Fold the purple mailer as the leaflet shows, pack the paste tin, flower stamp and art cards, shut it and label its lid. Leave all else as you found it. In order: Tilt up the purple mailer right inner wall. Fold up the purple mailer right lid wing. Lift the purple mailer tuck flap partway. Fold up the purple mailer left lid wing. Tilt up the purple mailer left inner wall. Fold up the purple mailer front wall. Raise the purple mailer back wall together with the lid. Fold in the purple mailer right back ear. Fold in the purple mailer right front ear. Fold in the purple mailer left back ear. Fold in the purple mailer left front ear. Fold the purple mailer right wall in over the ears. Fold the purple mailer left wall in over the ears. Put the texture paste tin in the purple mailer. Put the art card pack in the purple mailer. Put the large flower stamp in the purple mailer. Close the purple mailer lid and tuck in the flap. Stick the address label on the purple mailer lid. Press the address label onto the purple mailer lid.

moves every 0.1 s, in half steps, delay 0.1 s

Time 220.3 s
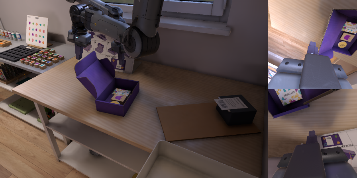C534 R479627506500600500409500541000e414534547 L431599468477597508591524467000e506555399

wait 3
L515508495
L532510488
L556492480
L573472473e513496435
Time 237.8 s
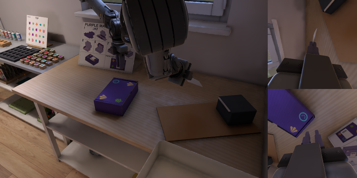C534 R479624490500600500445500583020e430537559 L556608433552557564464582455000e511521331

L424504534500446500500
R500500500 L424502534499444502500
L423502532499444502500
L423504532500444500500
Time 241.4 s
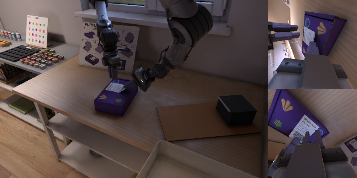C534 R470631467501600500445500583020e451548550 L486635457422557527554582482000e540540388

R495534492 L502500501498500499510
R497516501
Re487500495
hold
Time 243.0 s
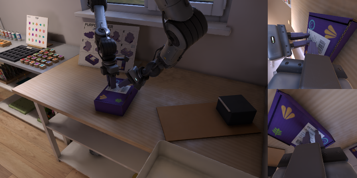C534 R469639463500600500445500583020e449550544 L478636460422557527554582481000e535543389

L527506489
L544506484
L549506484
L549506482
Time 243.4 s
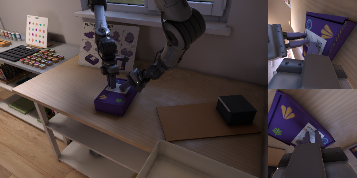C534 R469639463500600500445500583020e449550544 L481637459422556527553583482000e537542390

L547502481
L540484485
R497504501 L526462486499500497540
R497484501 L514444473
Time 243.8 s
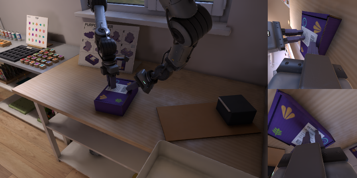C534 R469639463500600500445500583020e449550544 L490635456422557527554582482000e542539385

R501458504500500500540 L509436458
R520438520 L508432450
R538432537 L506438453
R543430545 L503462474
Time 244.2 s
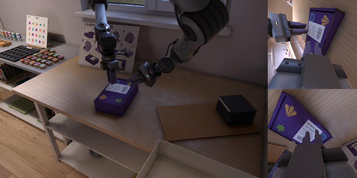C534 R470631465500600500445500583020e450548548 L492623448423558527555582481022e545533373

R539434544 L501488492
R526460529
R509486510
hold
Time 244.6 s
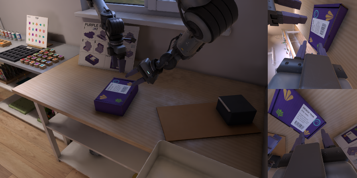C534 R478618473500600500445500583060e444544555 L493618445423558527554582481040e546530368

hold
hold
L500500500
hold
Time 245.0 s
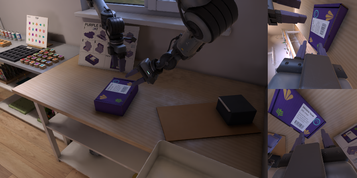C534 R478617473500600500445500583060e444544555 L493618444423557527554582481040e546530368

hold
hold
hold
hold
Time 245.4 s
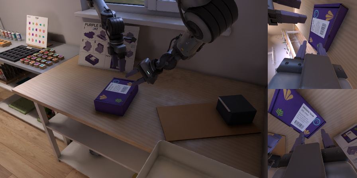C534 R478617473500600500445500583060e444544555 L493618444423557527554582481040e546530368

hold
hold
hold
hold
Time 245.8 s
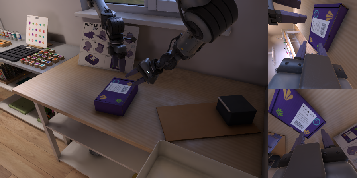C534 R478617473500600500445500583060e444544555 L493618444423557527554582481040e546530368

done
